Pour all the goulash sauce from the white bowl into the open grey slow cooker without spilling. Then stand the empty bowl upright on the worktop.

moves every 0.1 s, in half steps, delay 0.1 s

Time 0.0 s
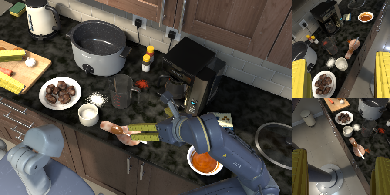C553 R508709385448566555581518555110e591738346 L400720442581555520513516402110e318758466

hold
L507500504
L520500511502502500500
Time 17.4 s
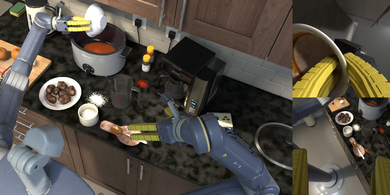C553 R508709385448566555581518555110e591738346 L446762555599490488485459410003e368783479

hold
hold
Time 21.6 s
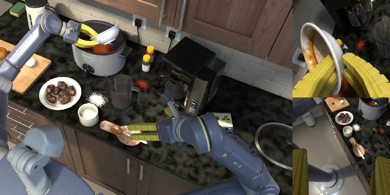C553 R508709385448566555581518556110e591738346 L454774537587549507482544412003e350782476

L525498430539506519500
L529496422539508519500
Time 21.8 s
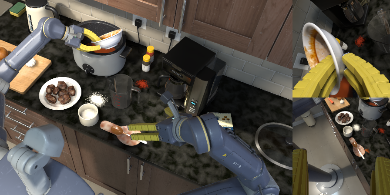C553 R507709385448566555581518556110e591738346 L457774530583554514477555420003e347781475

L532498417537510518500
L538498410537514518500e507490506
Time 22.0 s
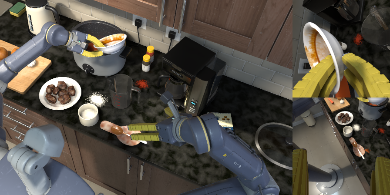C553 R508709385448566554581518556110e591738346 L460774521579558520471564429003e345780475

L542500403537514516500
L547502398538516514500
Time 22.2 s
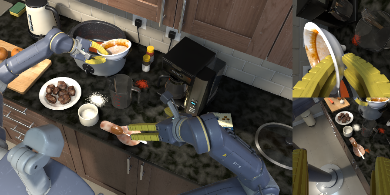C553 R508709385448566554581518556110e591738346 L465774511576561524462571440004e346778476

L550506392534518513500
L552512393530520513500
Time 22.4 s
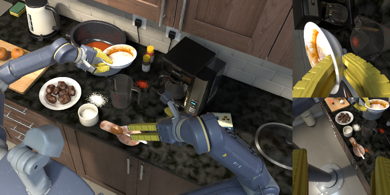C553 R507709385448566554581518556110e591738346 L470774500574561529455576453004e348777477

L554520393525520509500
L557526396517520506500
